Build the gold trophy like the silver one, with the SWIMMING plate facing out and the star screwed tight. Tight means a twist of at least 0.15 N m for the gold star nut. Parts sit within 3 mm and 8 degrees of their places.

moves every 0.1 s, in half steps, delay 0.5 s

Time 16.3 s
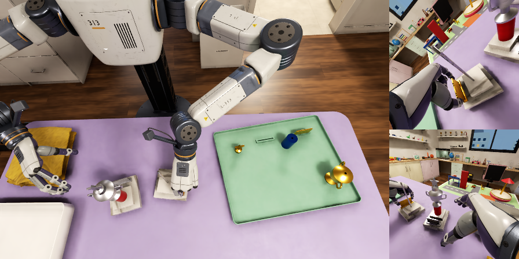C564 R400634286561579495519479404096t515488623i521606624m504606625r487607622l472604602e300604362 L481658279500600499512501599035t513488624i515419625m506455563r490457556l478459551e550590352

L500496500
L501492502
L501490502499500498500
L498494501497498495500
L498500501
L498508501
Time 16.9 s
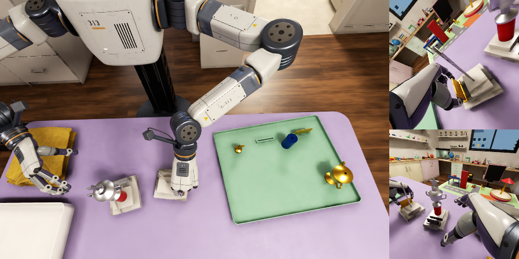C564 R400634286561579495519479404096t515488623i521606624m504606625r487607622l472604602e300604362 L481658279500600499512501599034t514487624i515419625m506455563r490457556l478459551e550590352

L500512500
L500512500
L500512500
L500512500
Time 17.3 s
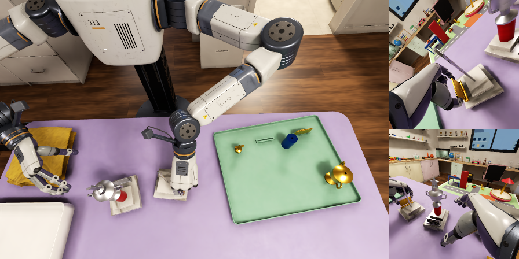C564 R400634286561579495519479404096t515488623i521606624m504606625r487607622l472604602e300604362 L481657279502600498511502599034t514486624i515419625m506455563r490457556l478459551e550589352

hold
Lt501481497i502519497
L500500500t500491499i501509499
Lt500499500i500500501
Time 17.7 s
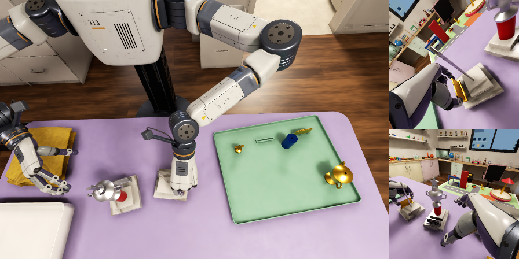C564 R400634286561579495519479404096t515488623i521606624m504606625r487607622l472604602e300604362 L481658279502600498511502599034t514486624i515419625m506455563r490457556l478459551e549590351

Lt500502500i500498500
Lt500504500i500497500
Lt500510500i500492500m500501504r500502502l500501502
Lt501509500i500492500m500501506r500501504l500501503
Lt501505500i500496500m500500507r500503505l501503504
